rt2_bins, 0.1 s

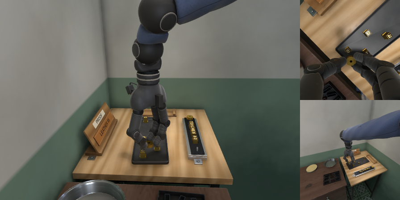R 857 -86 69, 1 1 -100, -18 -98 -1, 15, tips 0 -20 176, 15 18 178, -15 18 178. Base. Camera 530 341 406, 56 -75 -36, -80 -59 -1

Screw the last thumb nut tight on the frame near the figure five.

0 110 113 128 126 127 149 254 128 128 128 128 128 128 128 128 128 128 128 128
